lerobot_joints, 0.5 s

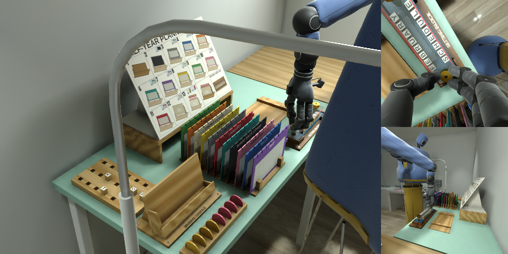R joints 91 46 -116 127 -69 -15 5, 544 -225 74, 0 0 -100, -96 28 0, 14, tips 0 -19 176, 15 17 178, -15 18 177. Torso joints 812. Base. Camera -277 716 856, 71 -44 -56, -53 -85 0
{"j1.pos": 91.3, "j2.pos": 45.9, "j3.pos": -116.4, "j4.pos": 127.4, "j5.pos": -68.8, "j6.pos": -14.6, "j7.pos": 5.1, "grip.pos": 9, "thumb_x.pos": 0.0, "thumb_y.pos": -18.6, "thumb_z.pos": 175.9, "index_x.pos": 15.2, "index_y.pos": 17.3, "index_z.pos": 177.6, "middle_x.pos": -15.2, "middle_y.pos": 17.8, "middle_z.pos": 177.4, "t1.pos": 812.2, "forward.pos": 0.0, "left.pos": 0.0, "turn_left.pos": 0.0}

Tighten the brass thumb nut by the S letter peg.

{"j1.pos": 89.0, "j2.pos": 46.9, "j3.pos": -113.5, "j4.pos": 127.5, "j5.pos": -70.7, "j6.pos": -15.2, "j7.pos": 54.3, "grip.pos": 0, "thumb_x.pos": 0.0, "thumb_y.pos": 1.2, "thumb_z.pos": 167.4, "index_x.pos": 15.2, "index_y.pos": 2.4, "index_z.pos": 171.8, "middle_x.pos": -15.2, "middle_y.pos": 3.1, "middle_z.pos": 171.7, "t1.pos": 812.8, "forward.pos": 0.0, "left.pos": 0.0, "turn_left.pos": 0.0}
